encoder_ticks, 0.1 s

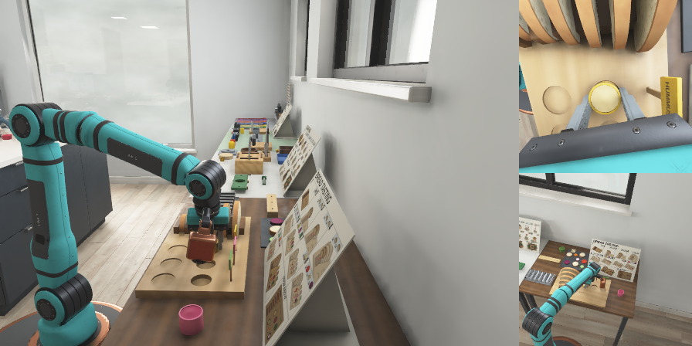R joints 39 -3 110 14 79 64, 510 -291 41, 7 25 -97, 96 -28 0, 49. Base. Camera 318 -1196 520, 34 90 -27, 94 -35 1
2488,2014,3300,2208,2946,2780,49,0,0,2048

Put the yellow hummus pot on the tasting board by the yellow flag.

2487,2014,3301,2208,2946,2780,63,0,0,2048
